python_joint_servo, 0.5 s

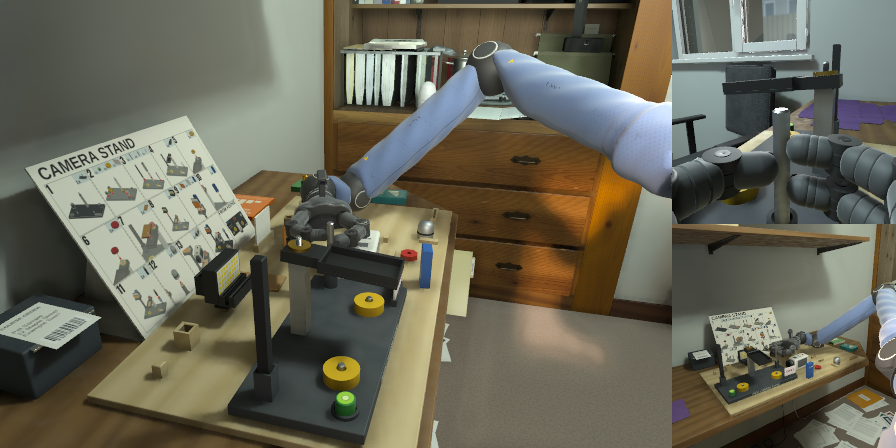R joints 43 111 -81 104 49 65 -164, 507 -628 109, 46 89 -1, 88 -46 -7, 5, tips 0 -16 158, 15 11 159, -15 13 160. Torso joints 413. Base. Camera 913 -4 461, -51 -77 -39, -83 56 0
arm.servo_j([0.751, 1.929, -1.418, 1.822, 0.858, 1.131, -2.859])
arm.gripper.move(0.005)
arm.move_thumb(0.000, -0.016, 0.158)
arm.move_index(0.015, 0.011, 0.159)
arm.move_middle(-0.015, 0.013, 0.160)
torso.move(0.413)
base.move(0.000, 0.000, 0.000)

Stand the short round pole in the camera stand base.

arm.servo_j([0.738, 1.916, -1.433, 1.816, 0.867, 1.129, -2.879])
arm.gripper.move(0.000)
arm.move_thumb(0.000, -0.013, 0.156)
arm.move_index(0.015, 0.007, 0.157)
arm.move_middle(-0.015, 0.012, 0.159)
